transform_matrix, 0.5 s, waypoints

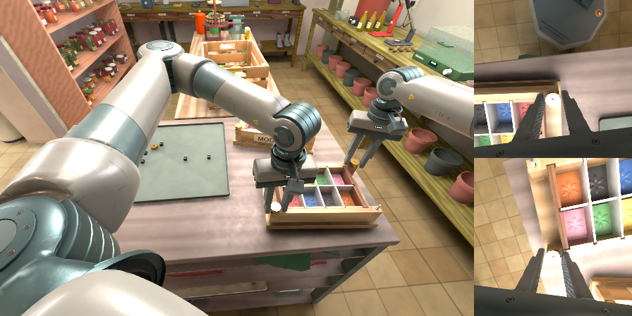R 718 -1 931, 0 0 -100, -26 97 0, 34. L 428 132 930, 0 0 -100, -66 75 0, 34. Base. Head 34 45. Camera 124 47 1410, 58 40 -71, 56 -83 0
right matrix: -0.966 -0.260 -0.003 0.718 -0.260 0.966 0.001 -0.001 0.002 0.002 -1.000 0.931; gripper: 0.034
left matrix: -0.755 -0.656 -0.002 0.428 -0.656 0.755 0.001 0.132 0.000 0.002 -1.000 0.930; gripper: 0.034
base: 0.000 0.000 0.000
head: 0.599 0.780

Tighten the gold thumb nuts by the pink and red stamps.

right matrix: -0.046 -0.999 -0.003 0.718 -0.999 0.046 0.002 -0.001 -0.002 0.004 -1.000 0.930
left matrix: 0.396 -0.918 0.001 0.428 -0.918 -0.396 0.004 0.132 -0.003 -0.002 -1.000 0.930
base: 0.000 -0.001 -0.001
